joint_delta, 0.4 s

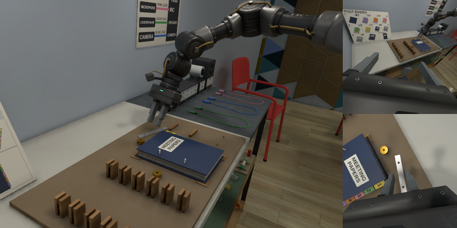R joints 98 47 -124 83 -38 16 -104, 623 -349 57, 24 35 -90, 83 -56 0, 30. L joints -33 61 71 140 -60 27 -97, 356 377 308, 62 -70 -37, -77 -64 -7, 110. Torso joints 732. Base. Camera 448 435 419, 14 -91 -38, -98 -19 9

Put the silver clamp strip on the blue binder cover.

R475494503490516487505500 B500500500
